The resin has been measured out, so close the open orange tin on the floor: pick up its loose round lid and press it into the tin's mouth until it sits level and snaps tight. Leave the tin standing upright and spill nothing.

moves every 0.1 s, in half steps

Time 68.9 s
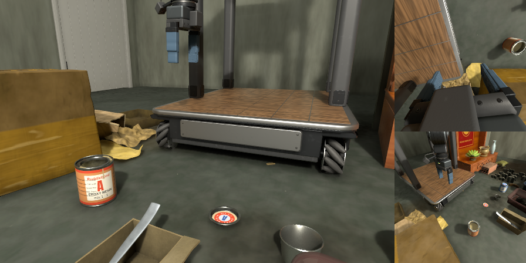C515 R487504433497600503452501412094e573432459

R500498500
R500504500
R500516500e500518500
R500530500e500536500
R500534500e500542500
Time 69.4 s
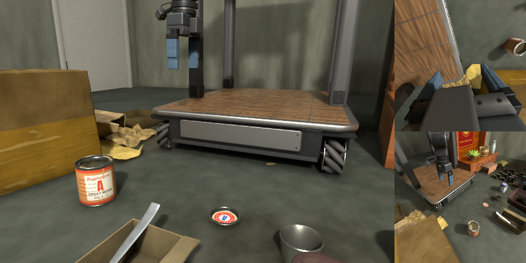C515 R487509433497600503452502412094e573435459

R501524502e500528500
Re500512500
hold
hold
hold
R507506482497508499484
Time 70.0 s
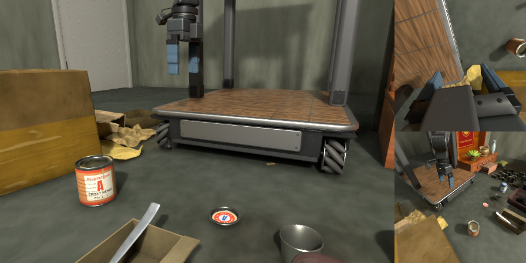C515 R487511433497600503452502412094e573439459

R516516462492516497500
R525526443489522494500
R530532430486528493500
R533536420484532494500e509504466
R535538415482534493500e510502463
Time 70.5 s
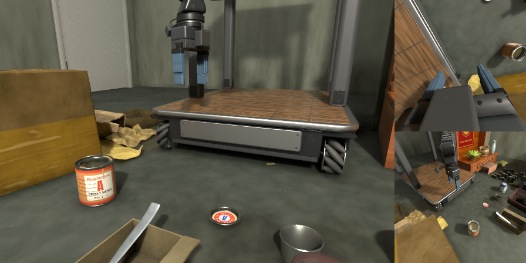C515 R493519418501600494435496424078e574440453

R536542412482536493500e507502462
R533542416483536492500e506502464
R533542416483536492500e504504465
R531542416482534493500e503502466
R529546417482534493500e500502465
